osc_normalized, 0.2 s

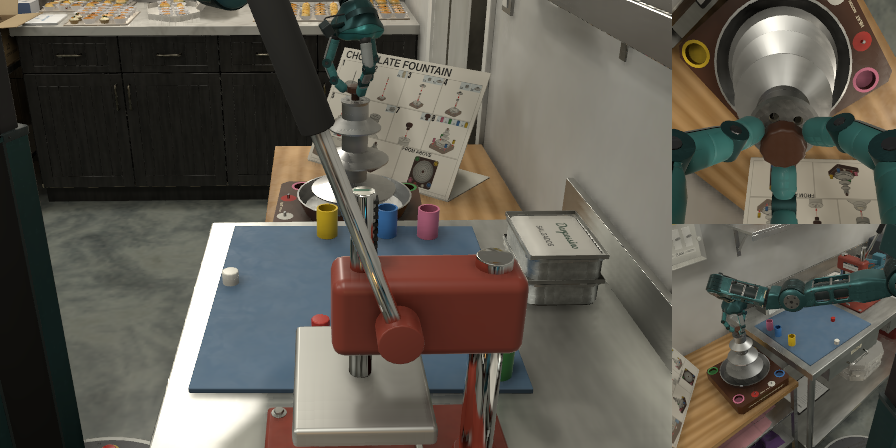R 404 479 1084, 0 0 -100, -71 70 0, 30, tips 0 -24 152, 20 12 151, -20 11 152. Base. Camera 916 -832 1458, -35 83 -43, 92 39 0

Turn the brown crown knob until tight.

[-0.002, -0.003, 0.000, 0.000, 0.002, 0.384, 0.54, 0.000, -0.007, 0.000, 0.000, 0.000, 0.000, -0.006, 0.002, 0.002, 0.000, 0.000, 0.000]
